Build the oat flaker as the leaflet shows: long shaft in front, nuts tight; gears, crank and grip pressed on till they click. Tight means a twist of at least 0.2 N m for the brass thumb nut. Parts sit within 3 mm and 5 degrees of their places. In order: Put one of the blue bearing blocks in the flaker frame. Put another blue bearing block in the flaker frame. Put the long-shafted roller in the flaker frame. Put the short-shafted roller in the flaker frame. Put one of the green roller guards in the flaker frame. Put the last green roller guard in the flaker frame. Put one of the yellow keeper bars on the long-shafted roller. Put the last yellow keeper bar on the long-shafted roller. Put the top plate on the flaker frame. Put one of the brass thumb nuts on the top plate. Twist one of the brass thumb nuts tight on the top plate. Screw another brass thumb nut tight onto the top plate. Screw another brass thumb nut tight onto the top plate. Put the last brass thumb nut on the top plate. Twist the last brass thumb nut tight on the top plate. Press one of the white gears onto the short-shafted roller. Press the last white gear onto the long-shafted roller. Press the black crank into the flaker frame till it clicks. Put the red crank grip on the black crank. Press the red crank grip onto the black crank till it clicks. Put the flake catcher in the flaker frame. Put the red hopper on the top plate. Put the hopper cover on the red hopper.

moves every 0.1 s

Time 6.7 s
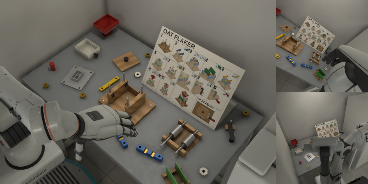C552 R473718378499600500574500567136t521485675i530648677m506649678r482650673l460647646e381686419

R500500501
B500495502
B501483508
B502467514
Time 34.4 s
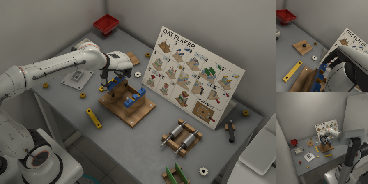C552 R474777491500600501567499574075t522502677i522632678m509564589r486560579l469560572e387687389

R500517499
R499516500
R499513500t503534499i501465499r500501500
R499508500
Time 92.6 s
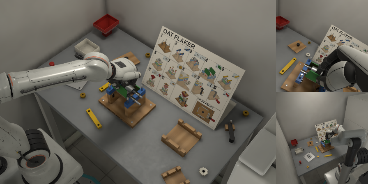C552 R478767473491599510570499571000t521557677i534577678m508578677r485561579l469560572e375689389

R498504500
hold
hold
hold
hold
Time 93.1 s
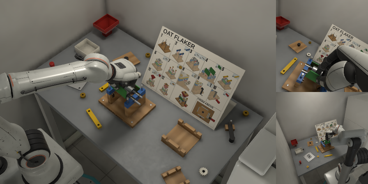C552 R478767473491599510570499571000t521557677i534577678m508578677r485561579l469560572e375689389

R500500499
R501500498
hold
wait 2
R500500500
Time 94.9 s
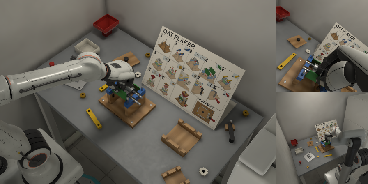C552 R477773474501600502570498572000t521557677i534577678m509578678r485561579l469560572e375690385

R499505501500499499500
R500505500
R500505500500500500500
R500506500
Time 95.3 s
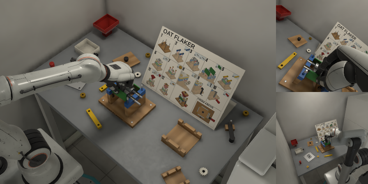C552 R477775474502600502569498572000t521557677i534577678m509578678r485561579l469560572e376690385

R501505500
hold
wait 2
R500500499
R500502500499501500500
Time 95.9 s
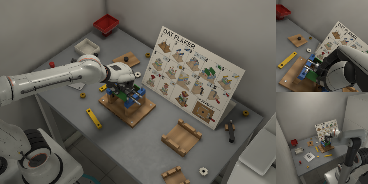C552 R477776474502600502569498572000t521557677i534577678m509578678r485561579l469560572e376690385

R501503500
R501502500500501500500
R500502499
hold
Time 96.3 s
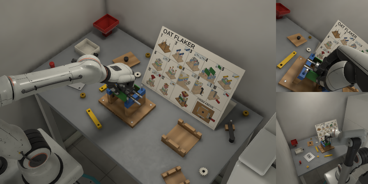C552 R477777474502600501570498571000t521557677i534576678m509578678r485561579l469560572e376690385

R499502499
R499503498
R498503498
R500500500
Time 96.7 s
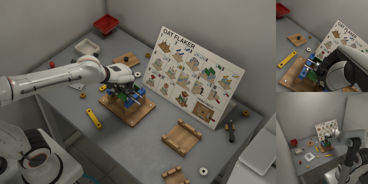C552 R477777474502600501570498571000t521557677i534576678m509578677r485561579l469560572e376690385

R501500501
Rt502518494m499490495
hold
hold
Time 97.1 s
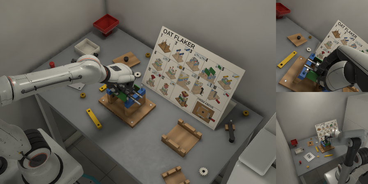C552 R477777474502600501570498571000t521557677i534576678m509578677r485561579l469560572e376690385

hold
R501500500
R501499500
R501498501
R501499501
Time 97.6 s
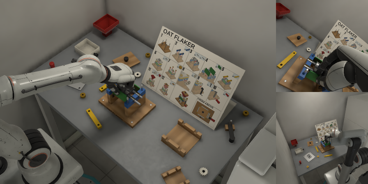C552 R478777474502600501570498571000t521557677i534576678m509578677r485561579l469560572e377690385

hold
hold
hold
R500500499500501501500
R500500499500503501500
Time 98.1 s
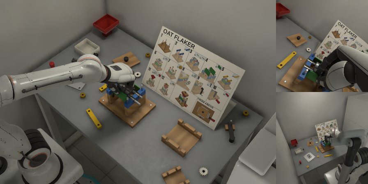C552 R478777474501600501571499571000t521557677i534576678m509578677r485561579l469560572e377690386

R500500499500503500500
R499501500500502500500
R499502499
hold
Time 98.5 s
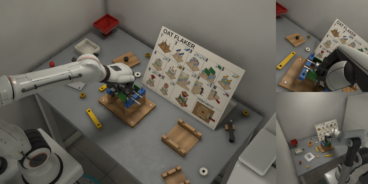C552 R477777474501600501573499568000t521557677i534576678m509578677r485561579l469560572e377690385

R499502499
R499502499
R499502498
R498503498
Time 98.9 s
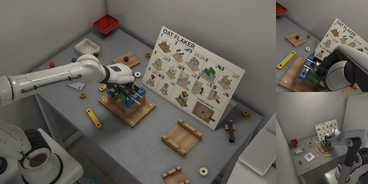C552 R477777474501600501573499568000t521557677i534576678m509578677r485561579l469560572e376690385

R499503499
R500500500500500500500
Rt503519493i498491497
R500500500
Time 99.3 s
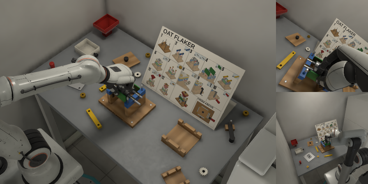C552 R477777474501600502573498568000t522557677i534576678m509578677r485561579l469560572e376690385

hold
hold
hold
R500499500
R500498500
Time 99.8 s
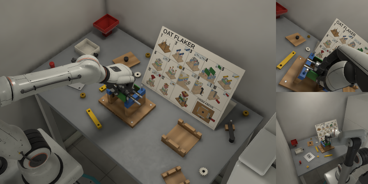C552 R477777474501600501573498568000t522557677i534576678m509578677r485561579l469560572e376690385

R501498501499498500500
R502499501499496499500
R502499501
hold
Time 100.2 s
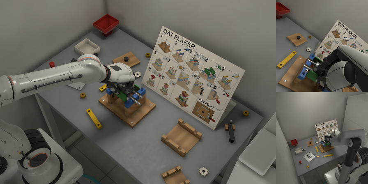C552 R478777474502600500571499571000t522557677i534576678m509578677r485561579l469560572e377690385

hold
hold
R500500500500499501500
R500501500500496501500
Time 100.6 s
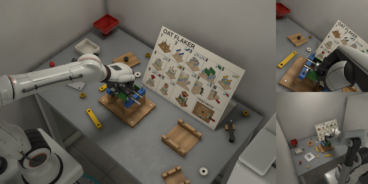C552 R477777474501600500570499571000t522557677i534577678m509578677r485561579l469560572e377690386

R500501500500496501500
R500502500500498500500
R500502499
R500503499
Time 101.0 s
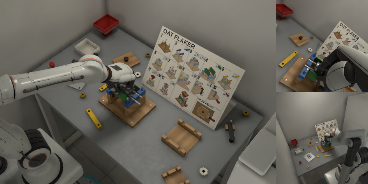C552 R477777474501600500567499574000t522557677i534577678m509578677r485561579l469560572e377689386

R499503498
R500500500
R501501501
hold
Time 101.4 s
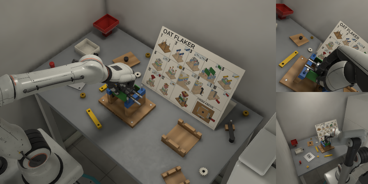C552 R478778475501600500567499574000t522557677i535577678m509578677r485561579l469560572e377689387

hold
hold
hold
R501499500
R501498500
